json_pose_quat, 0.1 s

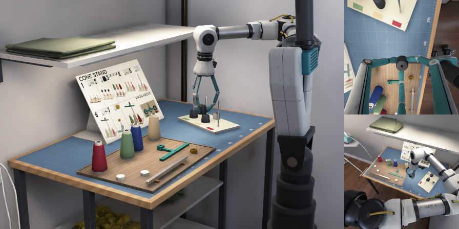R 459 -334 139, 5 0 -100, -80 60 -4, 31, tips 0 -20 198, 19 11 199, -20 12 199. Camera -316 1637 772, 40 -87 -30, -91 -42 0
{"arm": {"position": [0.459, -0.334, 0.139], "rotation": [0.020, -0.446, 0.895, -0.011], "gripper": 0.031, "thumb": [0.000, -0.020, 0.198], "index": [0.019, 0.011, 0.199], "middle": [-0.020, 0.012, 0.199]}}

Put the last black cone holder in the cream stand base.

{"arm": {"position": [0.455, -0.412, 0.155], "rotation": [0.016, -0.434, 0.900, -0.015], "gripper": 0.016, "thumb": [0.000, -0.003, 0.194], "index": [-0.002, -0.001, 0.192], "middle": [0.002, -0.003, 0.191]}}
